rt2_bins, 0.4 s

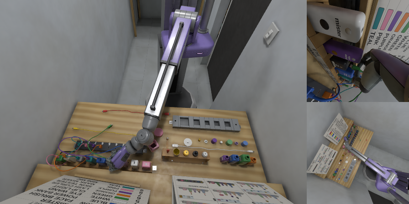R 770 -495 114, -25 -85 -47, 96 -28 1, 0, tips 18 36 104, 19 60 105, 7 33 70, -8 29 64, -17 31 56. Base. Camera 961 -273 891, -55 4 -83, 9 100 -2

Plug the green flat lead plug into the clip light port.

0 128 126 124 131 129 133 254 128 128 128 128 128 128 128 128 128 128 128 128 128 128 128 128 128 128
